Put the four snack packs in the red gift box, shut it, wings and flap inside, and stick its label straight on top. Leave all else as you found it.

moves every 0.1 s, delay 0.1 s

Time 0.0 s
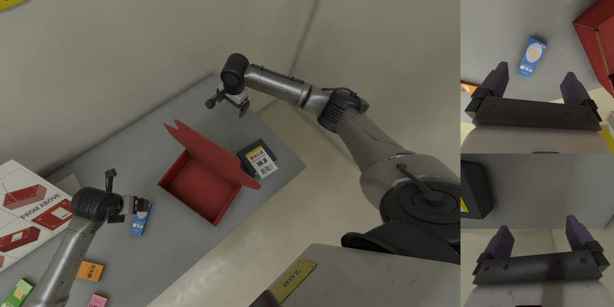C569 R504663360496600500423497564094e580619326 L419675267504600505600496509094e402625185 E461569

hold
E510500
E535500
E569500
E598500
E613500
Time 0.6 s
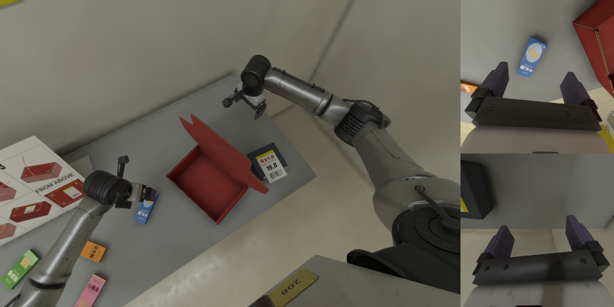C569 R534663356496600501441497580094e599619305 L429675286505600504599496485094e393625210 E475569

E609500
E588500
E554500
hold
hold
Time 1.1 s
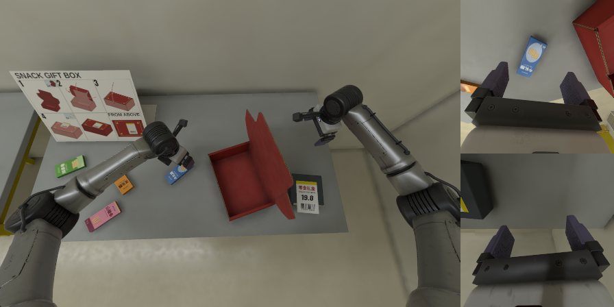C569 R581663332497600502480497598094e619619258 L457675312506600501584496445094e392625258 E500569

hold
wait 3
R500501500 L500501500
R500506500e500506500 L500506500e500506500
R500514500e500514500 L500514500e500514500
R500521499e500520500 L500520499e500520500
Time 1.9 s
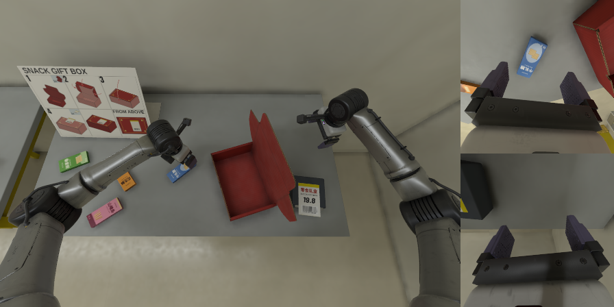C569 R582663331497600502480497598094e620621257 L457675313506600501583496444094e392627259 E500569

R500523500e500522500 L500523499e500522500
R500521500e500522500 L500522500e500522500
R500515500e500518500 L500515501e500518501
R500507500 L500507501
hold
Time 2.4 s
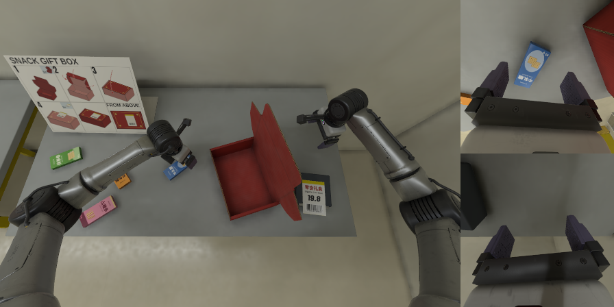C569 R582663331497600502480497598094e620619257 L457674313506600501583496444094e392625259 E500569

L500500500
hold
hold
R497499506505496500460 L501497497500506500460
R494496513511492500460 L502493495499513500460
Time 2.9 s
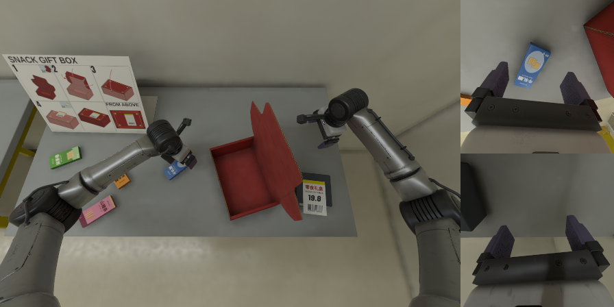C569 R582663332497600505478494597094e619620257 L458674312506600501581496441094e392625259 E500569

R490493520517488500460 L502491493499517501460
R488490525522485499500 L503490492499518501500
R486485527525483498460 L505490492499519500460
R485481527527482498460 L506492492499519500460
R484478526527482497460 L506492492499519500466
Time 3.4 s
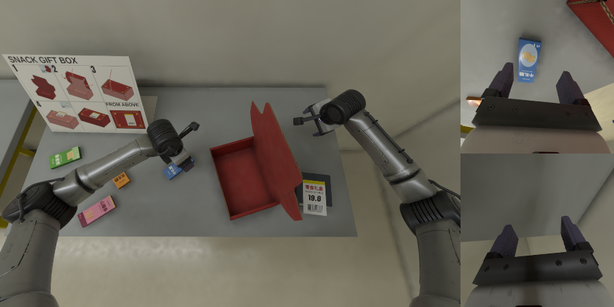C569 R576657344493592539455462581069e620620255 L459670308505600498559495419069e391622261 E500569

R483476525527482496500 L507492491499519500500
R482473523528483495500e503499498 L508493491500518500500
R482470520528483494500 L508494492500518500500
R481467517528483493500 L509494491499519500500
R481467514528484493500 L509493491499519500500
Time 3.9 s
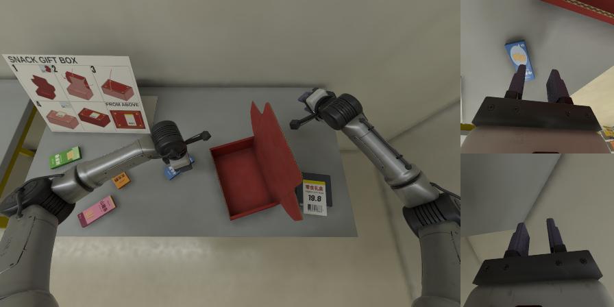C569 R566642357481563576430438534034e621620254 L463666303504600496527495404040e392619264 E500569

R481466511528484492500 L510493491500518500500
R481465507527485491500 L511494491500519500500
R482466504527486491500 L511495491500519500500
R482467501527486490500 L511495491500518500500
R482468497527486489500 L511495490500518500500
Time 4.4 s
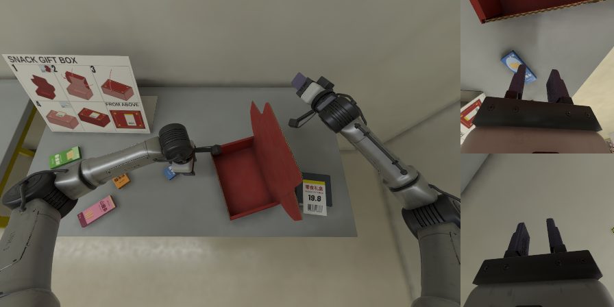C569 R556623361463523590417448480034e621621254 L469662298502600494491495401040e394617268 E500569

R482469494527487488500 L513495490500519500500
R483471491528487488500 L513495490500519500500
R483474489527488487500 L513495490500518500500
R484477487527489486500 L513495490500518499500
R485478486527489486500 L514495490500519499500
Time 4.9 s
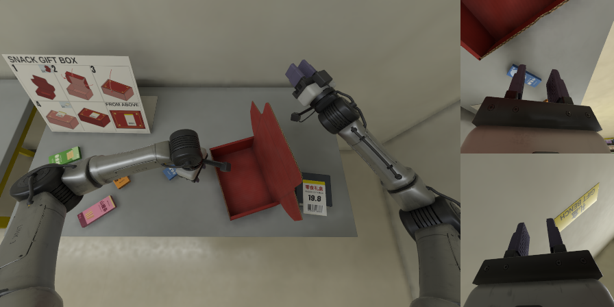C569 R545606356441486579420495440034e620622253 L477659292500600495453495412040e399616272 E500569

R487482485527490486500 L514496490500519500500
R488485483528490486500 L515496489501519500500
R489489482527491485500 L515496489501518499500
R489492482527492484500 L515496488501518499500
R491494483527492485500e496504501 L516496488501518500500
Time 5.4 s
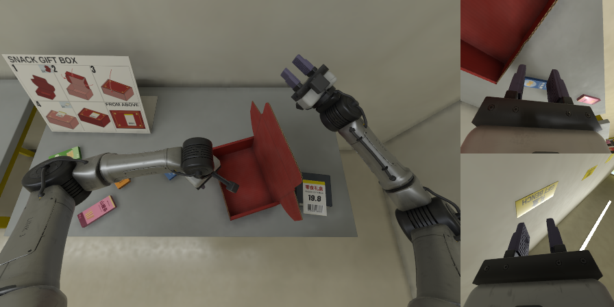C569 R539599347424471558436544437034e619623253 L484657287499600496427497431040e405615276 E500569

R493497484527492485500 L516496488501519500500
R494501484527493484500 L516497488501519499500
R496503485528493484500 L517499488501518499500
R498506487528493484500 L516504489501516499500
R500508488527494484500 L513508490501513499500
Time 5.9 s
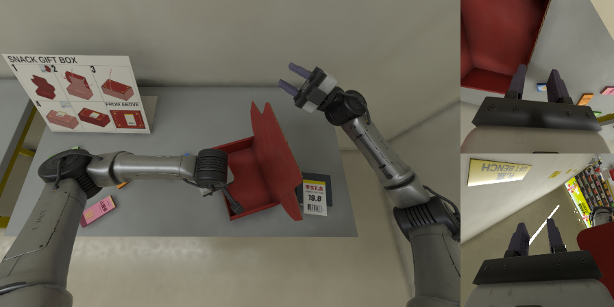C569 R536599338407475528467589470034e618624254 L494656280499600499407499463040e413615280 E500569

R502510489527494484500 L507506494501508499500
R504512491527493484500
R507513494527493485500
R509514496528493485500
R511514497528493485500
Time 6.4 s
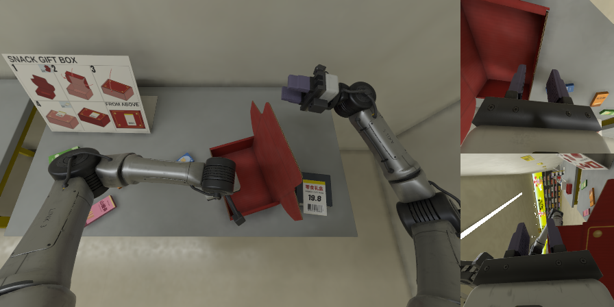C569 R538605333401492509494599514034e619621256 L496658278500600500405500470040e414616280 E500569

R513514499527493485500
R516515501527492485500
R518515503527491485500
R520515505527491485500
R523514506527491484500
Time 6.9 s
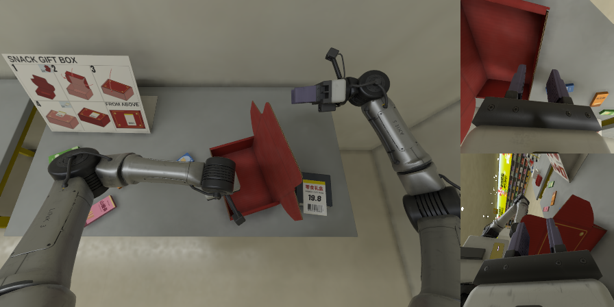C569 R547613334402520497514577563034e620616260 L496658278500600500405500470040e414616281 E500569

R526513508527490484500
R528511510527489485500
R529509512526489485500
R531508512525488484500
R532506512523488485500
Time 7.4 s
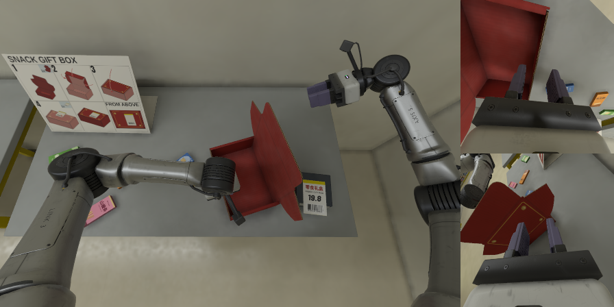C569 R562619339413549496513531594034e622608263 L496658278500600500405500470040e414616281 E500569

R530504512519489486500
R523503509515491489500
R516501507511494493500 L500500500
R509500503505497496500
R503500501
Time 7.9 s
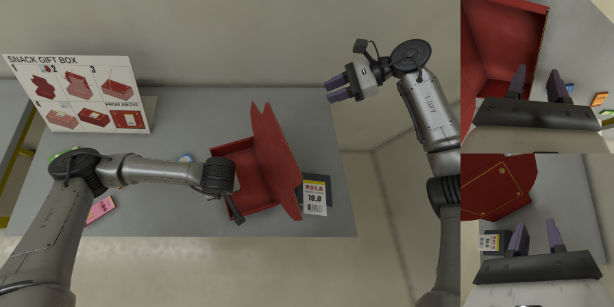C569 R575621344425566500500500600034e624603265 L496658278500600500405500470040e414616281 E500569

hold
hold
hold
hold
L499511500
L499522500
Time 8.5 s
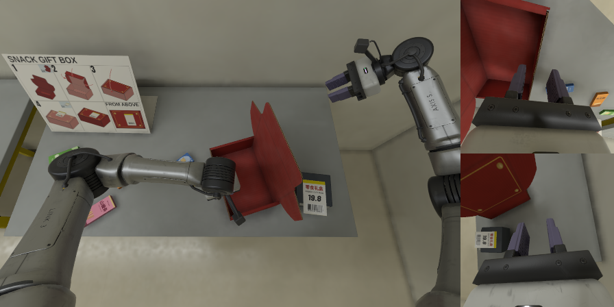C569 R575621344426567500500500600034e624603265 L496660278500600500405500470040e414616280 E500569

L498526499
L499526499
L499524499
L499520499
L499512500
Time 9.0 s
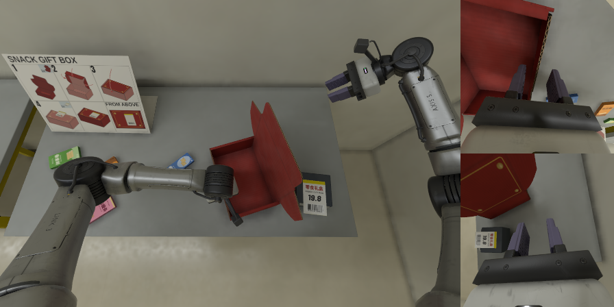C569 R575621344426567500500500600034e624603265 L495673278500600500405500470040e414621276 E500569

hold
hold
L500500500500500500460
hold
hold
hold
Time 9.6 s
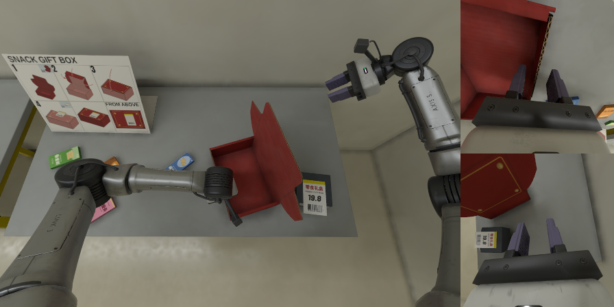C569 R575621344426567500500500600034e624603265 L495674278500600500405500470030e413622276 E500569

hold
hold
hold
hold
L501500500500499500500
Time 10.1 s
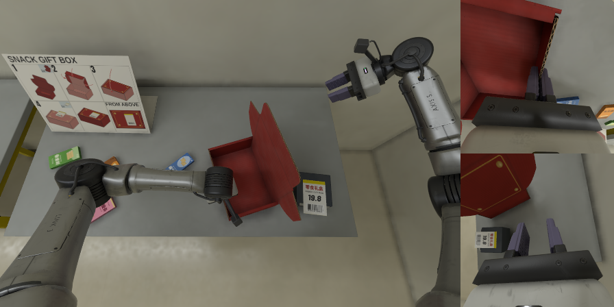C569 R575621344426567500500500600034e624603265 L495674278500600500405500470003e413622276 E500569

L504500502500494500500
L507500503500488500500e507508496
L509500504500485500500
L510500505500483500500
L512500506500483500500
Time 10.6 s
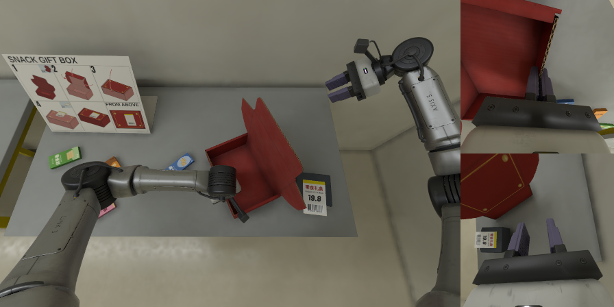C569 R575621344426567500500500600034e624603265 L498674279500600500412500453002e417625275 E500569

L512500506500483500500
L513500507500483500500
L513500508500483500500
L513500509500483500500
L513500510501483500500
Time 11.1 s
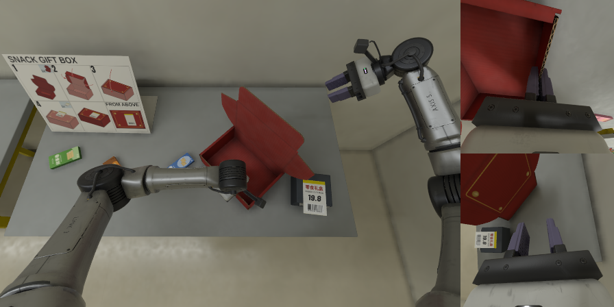C569 R575621344426567500500500600034e624603265 L505674283500600499432499426002e425629274 E500569

L514500511501483500500
L514500512500483500500
L514500513500483500500
L514500513500483500500
L514500514501484500500e517505498
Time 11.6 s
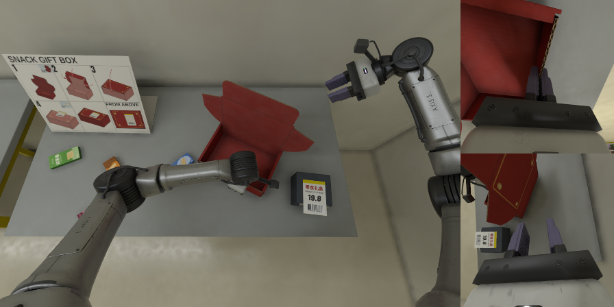C569 R575621344426567500500500600034e624603265 L513674290500600499460499408002e434631274 E500569

L514500515501483500500
L514500517500483500500
L513500517500484500500
L511500516501486500500
L509500513501488500532
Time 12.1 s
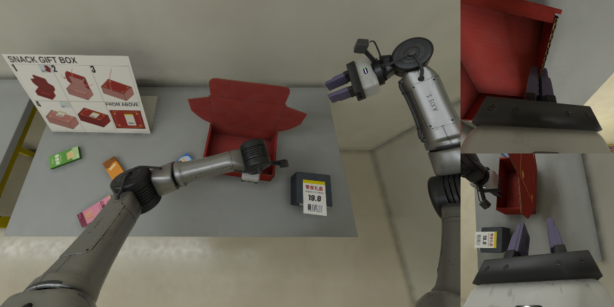C569 R575621344426567500500500600034e624603265 L520674298500600499491499400002e443631274 E500569

L505499507500493500500
hold
L500499501
L500499500501500500500
hold
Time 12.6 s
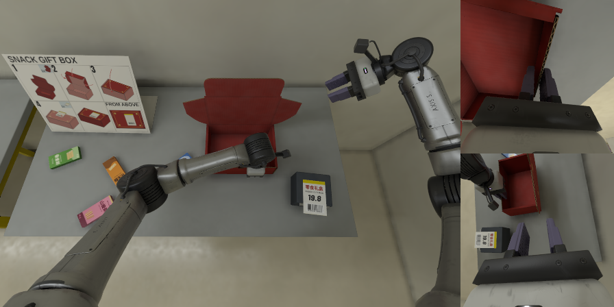C569 R575621344426567500500500600034e624603265 L522674301500600500500500400023e445631275 E500569

L500500500
hold
hold
hold
L491487504501495499500
L480476508503490498540
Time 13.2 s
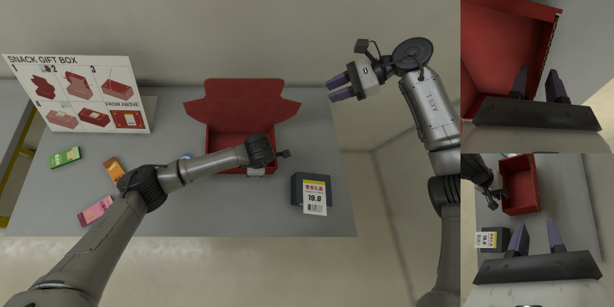C569 R575621344426567500500500600034e624603265 L521672302501600501503501400034e443631275 E500569

L470478511504486498540e469492505
L467485511503483497540e465492504
L466489510503482497540
L466492509503482497537
L465494508503483498500
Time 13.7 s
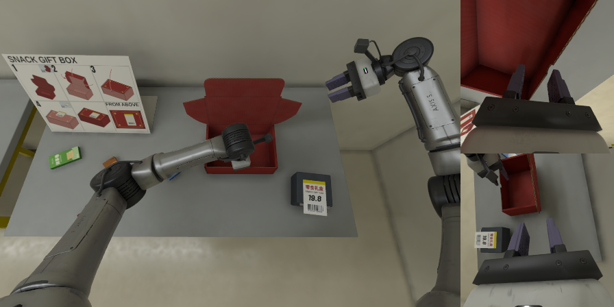C569 R575621344426567500500500600034e624603265 L505663307504600508530506405052e425628275 E500569

L465496507503483498500
L464497506503482498500
L464498505503482498500
L464499504503482498500
L464500503503482498500
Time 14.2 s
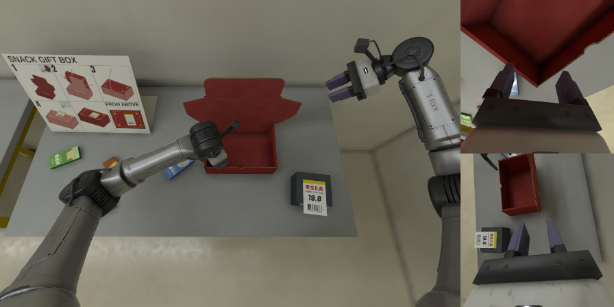C569 R575621344426567500500500600034e624603265 L485661310505599515561509421076e409629268 E500569

L464501502503482498500
L464501502503482498500e476502479
L464501501503482498500e477502479
L464502499503483499500
L463503498503483499500
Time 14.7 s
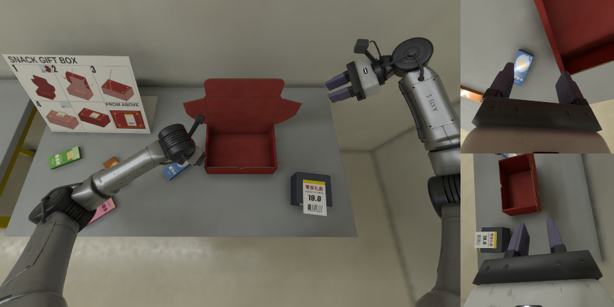C569 R575621344426567500500500600034e624603265 L465661311502597522584510447076e395629257 E500569

L463502498503482499500
L463503498503482499500
L464503497503482499500
L463504495503482499500
L463504495503482499500
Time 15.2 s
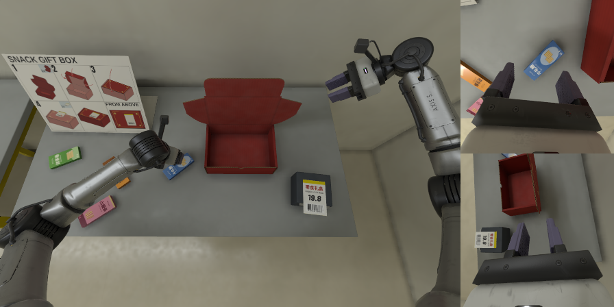C569 R575621344426567500500500600034e624603265 L445663310496596528597510479076e382627245 E500569

L464504495503482499500
L464504494503482500500
L463504493503483500500
L463504493504482499500
L464504493504482499500
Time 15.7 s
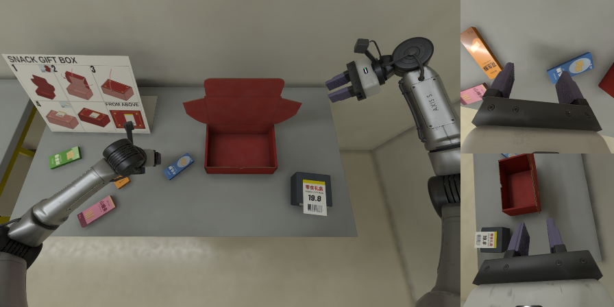C569 R575621344426567500500500600034e624603265 L424665306487594531599509514076e372623232 E500569

L464505493504482500500
L464505493504483500500
L464505492504483499500
L465505492504482499500
L466505492504483499500
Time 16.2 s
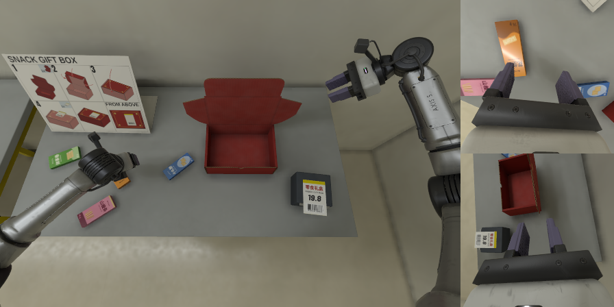C569 R575621344426567500500500600034e624603265 L405668302478592532588504547076e365617222 E500569

L471504493504485499500
L477503495504488499500
L487502497502493500500
hold
L500500500500500500500
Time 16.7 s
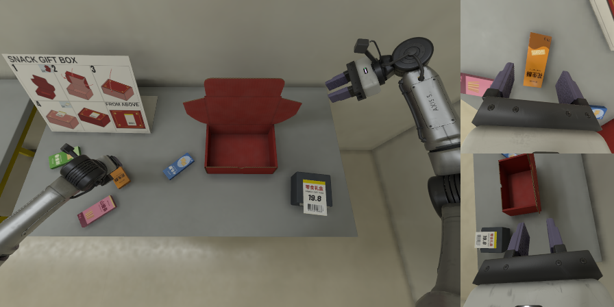C569 R575621344426567500500500600034e624603265 L392669299472591532576500565076e362613217 E500569

hold
hold
L496510506500501500500
L491521512
L490526512500501500500
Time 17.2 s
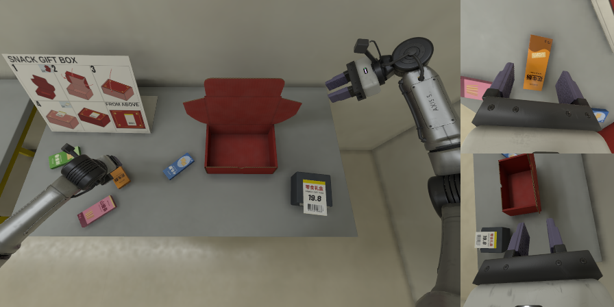C569 R575621344426567500500500600034e624603265 L390674302473591532577500564076e364615218 E500569

L492526510
L495524506500501500500
L498522503500501500467
L499515501
L500507500
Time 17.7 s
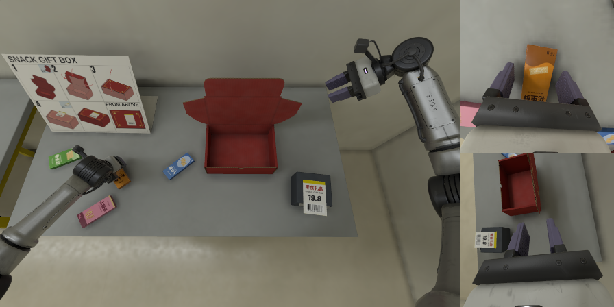C569 R575621344426567500500500600034e624603265 L388687305474591532578500563076e368621219 E500569

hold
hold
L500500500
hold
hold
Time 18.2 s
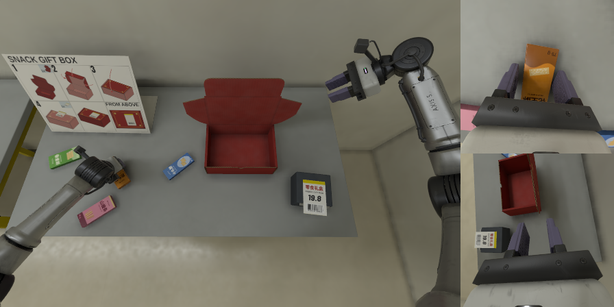C569 R575621344426567500500500600034e624603265 L388687305474591533578500563053e368622219 E500569

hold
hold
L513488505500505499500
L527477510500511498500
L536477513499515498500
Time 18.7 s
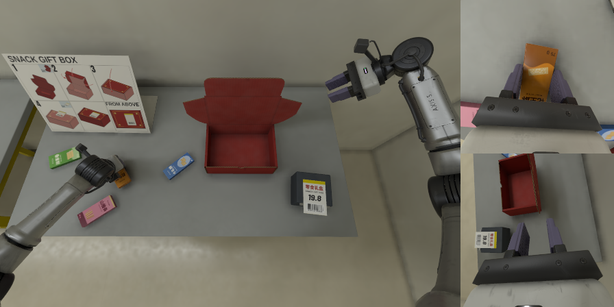C569 R575621344426567500500500600034e624603265 L396680308479591535584499554050e368621221 E500569

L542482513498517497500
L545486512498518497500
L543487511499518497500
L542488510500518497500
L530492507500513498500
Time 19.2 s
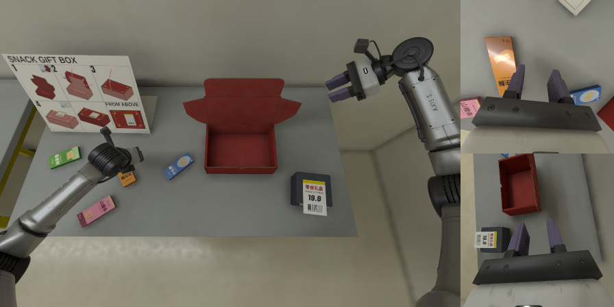C569 R575621344426567500500500600034e624603265 L417673314494593537596496526043e373624230 E500569

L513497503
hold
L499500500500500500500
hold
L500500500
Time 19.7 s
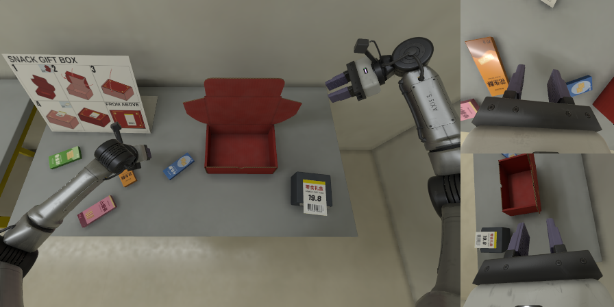C569 R575621344426567500500500600034e624603265 L420673314496593537598495521043e374625231 E500569

L494499497500497500533
L482497490501491501500
L470496483501486503500
L465495478502483504500
L466494478502483503500
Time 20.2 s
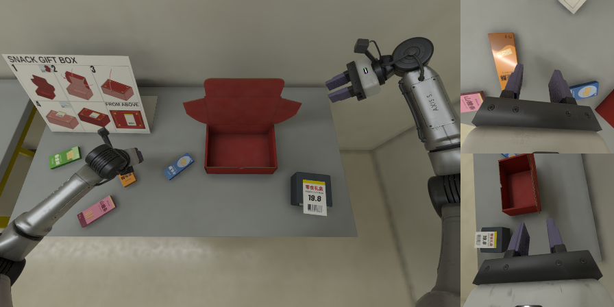C569 R575621344426567500500500600034e624603265 L409671308486592537592498540057e368621224 E500569

L470494481501485503500
L478496487501489502500
L490498494
hold
hold
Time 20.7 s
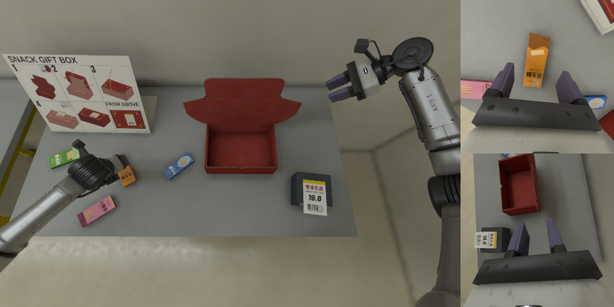C569 R575621344426567500500500600034e624603265 L400669302478591536584499554076e364616218 E500569

hold
L495511506
L491521512
L492526513
L494527511
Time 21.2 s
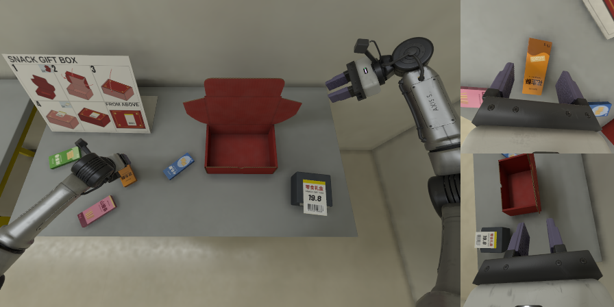C569 R575621344426567500500500600034e624603265 L397677306478591536584499554076e367620220 E500569

L495525507500501501500
L497522504500501501467
L499515502
L500507500
hold
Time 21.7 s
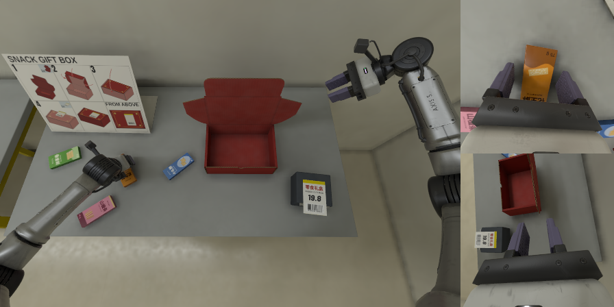C569 R575621344426567500500500600034e624603265 L395687308477590536585500553065e370624221 E500569

hold
hold
hold
hold
hold
L513488505500505499493
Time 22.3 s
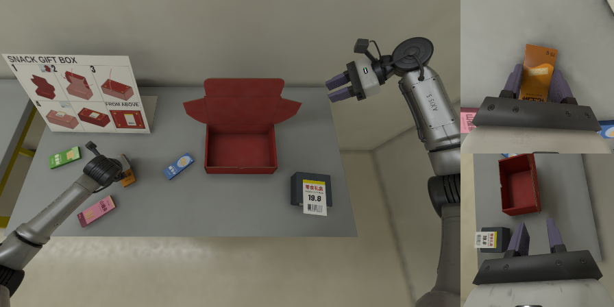C569 R575621344426567500500500600034e624603265 L396687308477590536585500553049e370624221 E500569

L528476509499510498504
L537474513499514498500
L542479513499517497500
L544483512499519497500
L543484511500519497500
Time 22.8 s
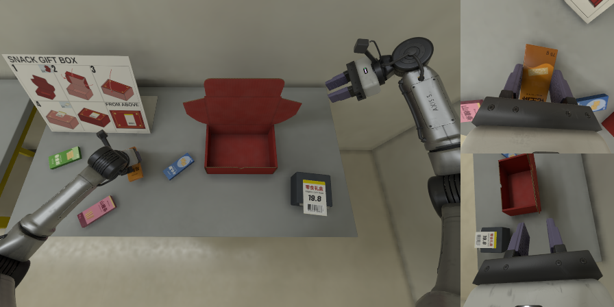C569 R575621344426567500500500600034e624603265 L415675314492592539596497528049e373625229 E500569

L542485510500518498500
L541486509500518498500
L540488508500518499500
L539488507500518499500
L539488507500519499500
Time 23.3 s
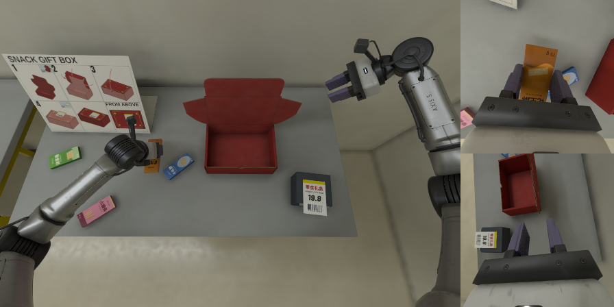C569 R575621344426567500500500600034e624603265 L436668318506592539600495497049e380628240 E500569

L538489506500519499500
L537490505500518499500e513499521
L536491504500518499500
L535491503501518500500
L535491502501518500500
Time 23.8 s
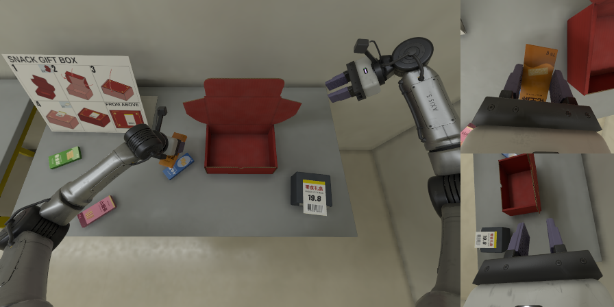C569 R575621344426567500500500600034e624603265 L457663321521592534592493462049e388628251 E500569

L534492502501519500500
L533493502501519500500
L533494502501518500500
L533495501501518500500
L532496500501518500500
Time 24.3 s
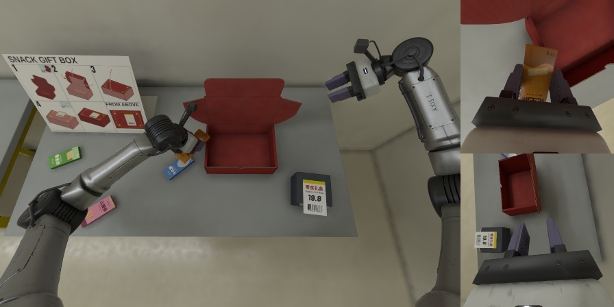C569 R575621344426567500500500600034e624603265 L477659322532591526571495429049e398628261 E500569

L531497500502518501500
L531498501502518501500
L531500500501518500500
L530502500501518500500
L530505500501518500500
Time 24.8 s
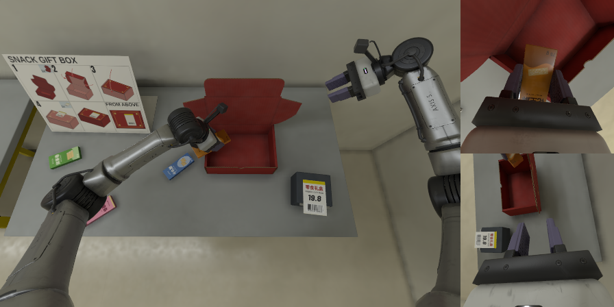C569 R575621344426567500500500600034e624603265 L493658322538591517545498411049e409627270 E500569

L530508500501518500500
L530513500501518500500
L529521501501518500500
L528529502501517500500
L522536502501513500500
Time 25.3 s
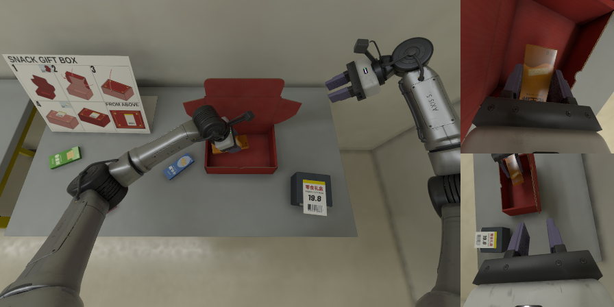C569 R575621344426567500500500600034e624603265 L509667323542591505512499401049e424627275 E500569

L515540501500509500500
L507535501500505500500
L502526500
L500516500
L499509500500500500516
